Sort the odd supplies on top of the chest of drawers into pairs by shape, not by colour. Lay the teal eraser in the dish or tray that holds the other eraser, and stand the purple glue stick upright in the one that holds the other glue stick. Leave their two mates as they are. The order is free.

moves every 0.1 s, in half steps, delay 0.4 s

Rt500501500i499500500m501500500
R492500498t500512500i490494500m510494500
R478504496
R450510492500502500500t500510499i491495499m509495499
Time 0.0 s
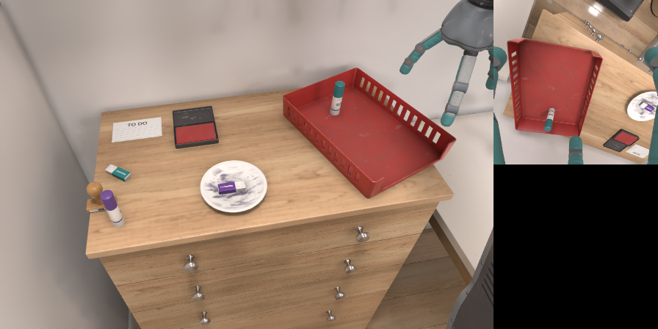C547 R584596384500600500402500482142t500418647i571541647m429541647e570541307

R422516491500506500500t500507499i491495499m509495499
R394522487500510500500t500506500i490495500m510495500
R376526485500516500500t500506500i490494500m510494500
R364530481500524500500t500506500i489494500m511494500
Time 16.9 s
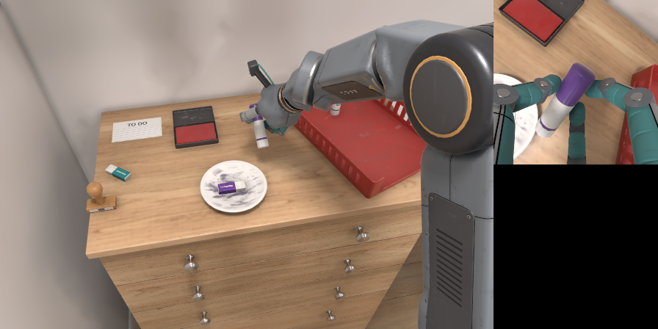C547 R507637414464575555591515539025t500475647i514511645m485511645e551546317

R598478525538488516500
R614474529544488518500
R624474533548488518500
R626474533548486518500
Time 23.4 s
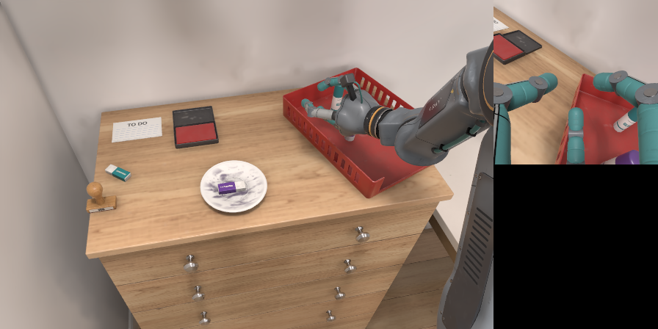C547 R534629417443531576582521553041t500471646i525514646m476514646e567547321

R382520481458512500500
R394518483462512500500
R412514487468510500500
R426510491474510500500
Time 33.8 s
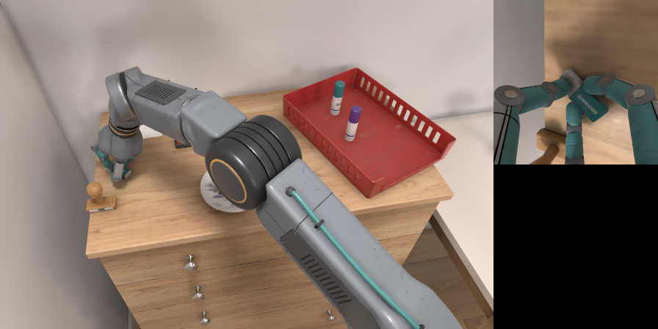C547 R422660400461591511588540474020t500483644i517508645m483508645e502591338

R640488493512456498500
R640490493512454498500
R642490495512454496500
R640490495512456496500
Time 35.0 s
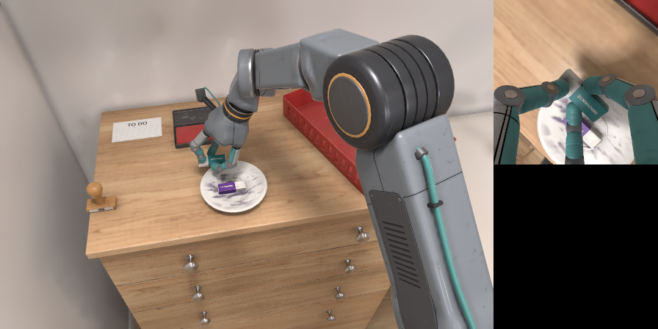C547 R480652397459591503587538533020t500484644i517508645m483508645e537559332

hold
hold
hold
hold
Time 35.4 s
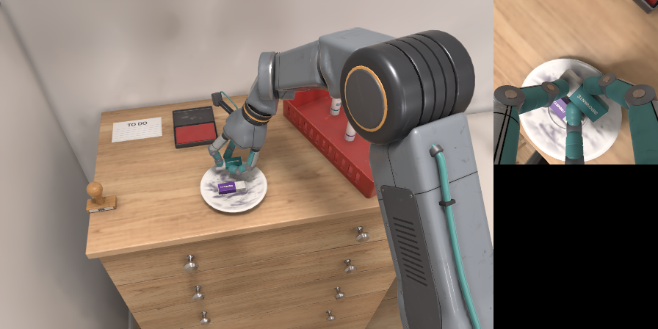C547 R487654397459591503585537537020t500484644i517508645m483508645e540558333

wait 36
R502506498500498500500
R502512498
R502518498
R502518500
R502514500
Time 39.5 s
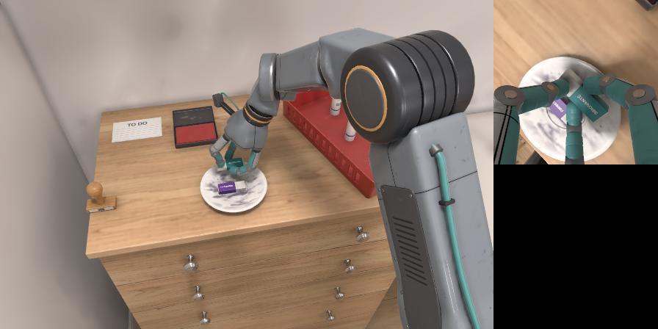C547 R488655397459591503585537537020t500484644i517508645m483508645e540558333

R502510500
Rt500498501i497501499m504500499
Rt500494502i501503501m498503501
Rt500491502i505505501m495505501
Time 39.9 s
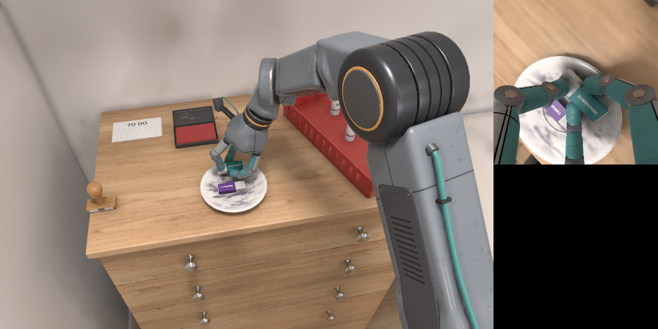C547 R488658397459591502585537537020t500484644i517508645m483508645e540559334

Ri505505501m495505501
hold
hold
hold
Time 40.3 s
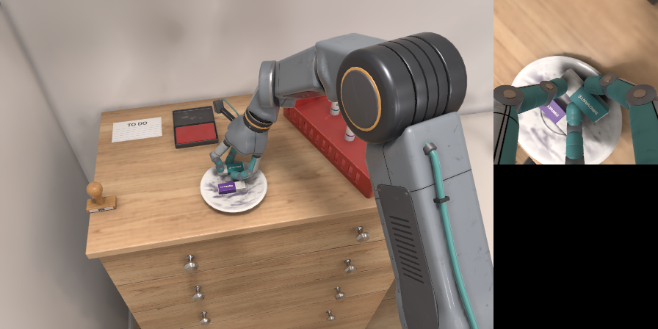C547 R488659397459591502585537537025t500480646i519509646m482509646e539559334

hold
hold
Ri499500500
hold
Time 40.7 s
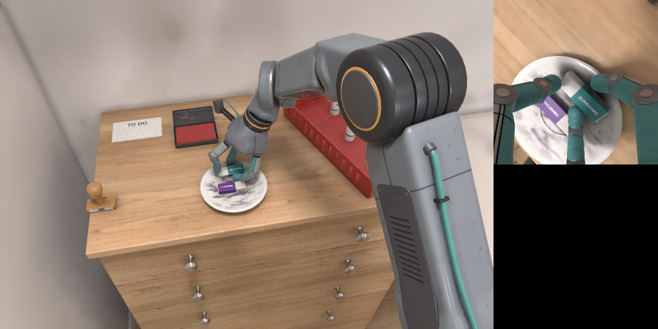C547 R488659397459591502585537537036t500474646i523513646m478513646e539559334

R500488498
R502472498t500496500i503502500m497502500
R504446494t500487500i511506500m489506500
R510420488t500496500i503501500m497502500
R518406474t500489500i511506500m489506500
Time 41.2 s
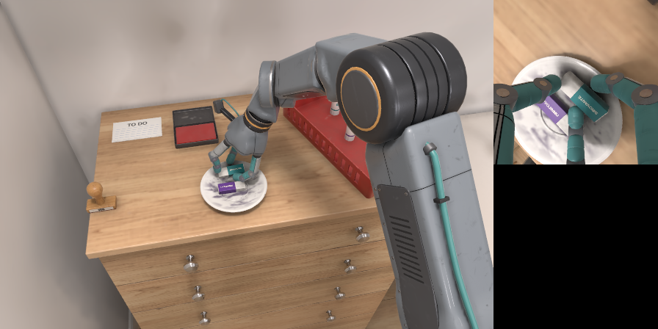C547 R488659397459591502585537537036t500474646i522513646m477513647e539559334

R528402460t500480500i518510500m482510500
R532412454t500469500i528516500m472516500
R532424454t500465500i532519500m468519500
R526442462t500474500i523513500m477513500
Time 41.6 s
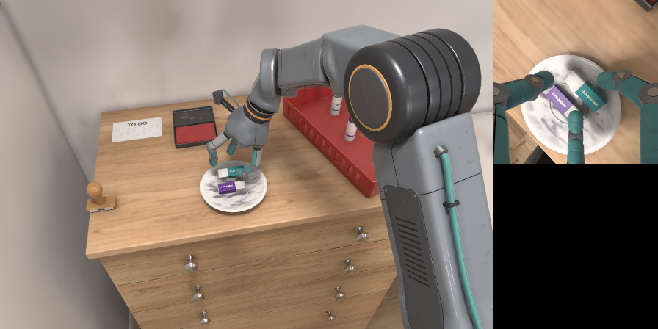C547 R488651396459591502585537537050t500466647i528516647m471517647e541557331

R518460472t500483500i516509499m484509499
R512476484
Rt500496499
R504494496
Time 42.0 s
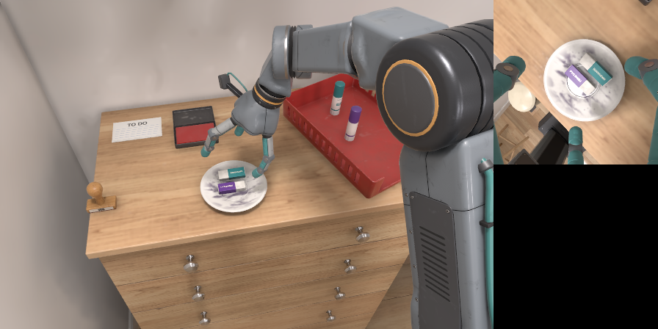C547 R493637389459591503585537537123t500430648i560535648m440535648e545549322

hold
hold
hold
hold
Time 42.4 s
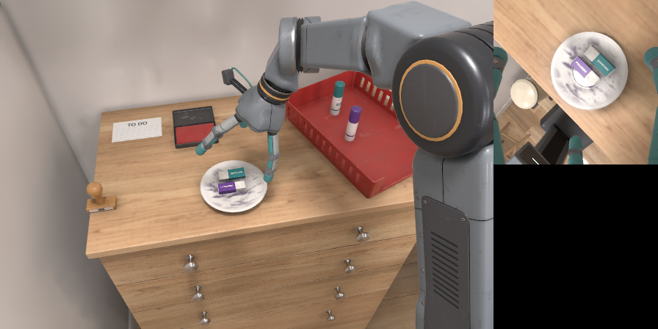C547 R494633386459591502585537537142t500418647i571541647m429541647e548547317

hold
hold
hold
hold
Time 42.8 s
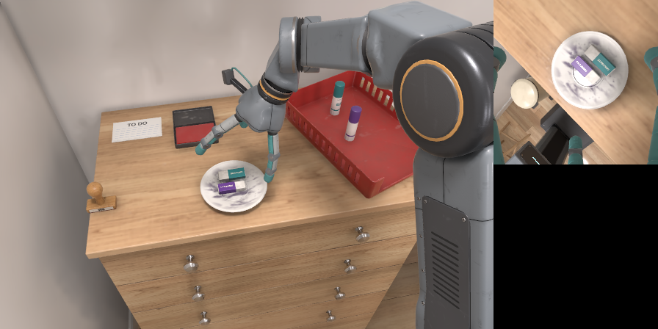C547 R494633386459591502585537537142t500418646i571541647m429541647e548547317

hold
hold
hold
hold
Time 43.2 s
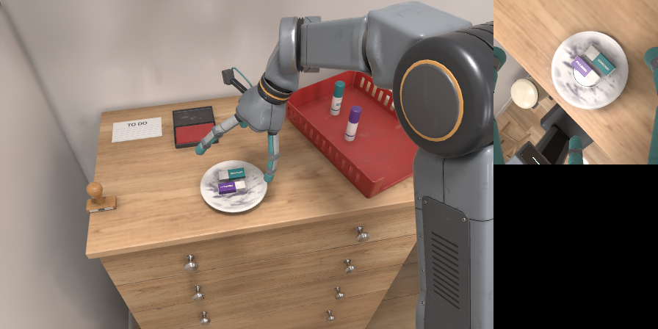C547 R494633386459591502585537537142t500418646i571541647m429541647e548547317

done
